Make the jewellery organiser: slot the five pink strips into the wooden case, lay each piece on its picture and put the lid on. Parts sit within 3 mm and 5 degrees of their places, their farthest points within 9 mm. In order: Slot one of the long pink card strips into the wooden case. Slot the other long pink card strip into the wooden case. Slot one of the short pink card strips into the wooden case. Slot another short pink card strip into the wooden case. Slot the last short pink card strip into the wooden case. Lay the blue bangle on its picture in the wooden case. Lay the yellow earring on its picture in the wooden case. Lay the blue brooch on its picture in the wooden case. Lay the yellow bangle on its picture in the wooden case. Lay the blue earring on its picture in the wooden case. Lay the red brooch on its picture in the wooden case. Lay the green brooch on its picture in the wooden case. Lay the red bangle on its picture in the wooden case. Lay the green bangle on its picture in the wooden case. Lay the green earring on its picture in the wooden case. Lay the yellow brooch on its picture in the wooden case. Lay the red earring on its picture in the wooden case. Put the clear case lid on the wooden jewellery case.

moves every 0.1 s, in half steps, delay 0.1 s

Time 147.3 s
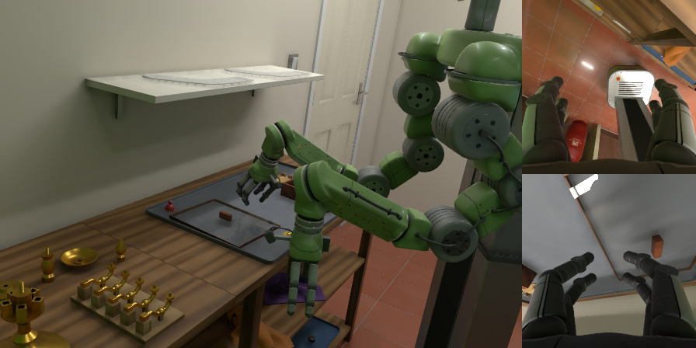C519 R512643606477592533418500443041t518471647i518529647m482529647r482471647e597613578 L537642477500600500505500600126t518574647i518426647m482426647r482574647e611600478

R586500425496522497500
R592500436496520497500
R590502448496520497500
R571500461498516498500
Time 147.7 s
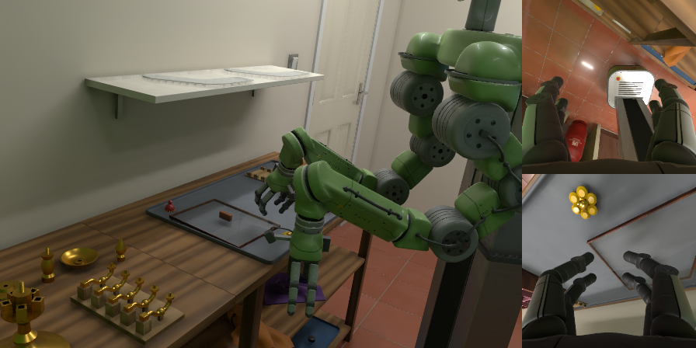C519 R528642590483592535410500456041t518471647i518529647m482529647r482471647e610613576 L537642477500600500505500600126t518574647i518426647m482426647r482574647e611600478

R549500474498510498500
R524500488
hold
R502500500
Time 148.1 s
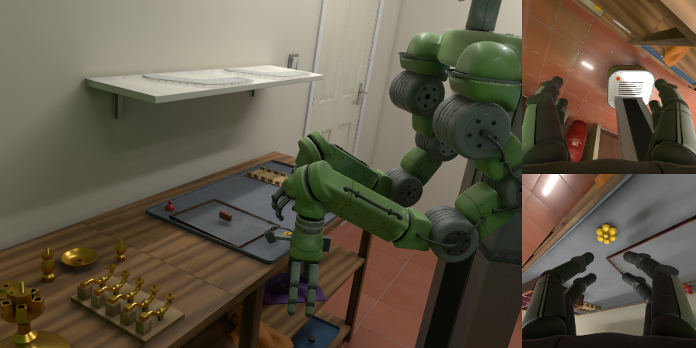C519 R539642584486593535407500463041t518471647i518529647m482529647r482471647e617612578 L537642477500600500505500600126t518574647i518426647m482426647r482574647e611600478

hold
hold
hold
R502520500
R502540500
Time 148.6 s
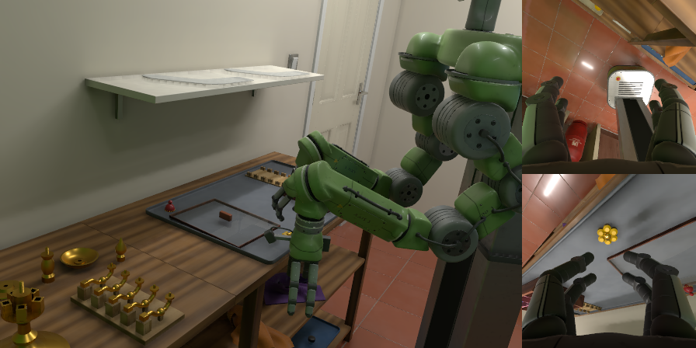C519 R539643584486593535407500463041t518471647i518529647m482529647r482471647e617612578 L537642477500600500505500600126t518574647i518426647m482426647r482574647e611600478

R502550500500498500500
R502546500500496500500
R502542500
R502536500500498502500t500503500i500497500m500497500r500503500
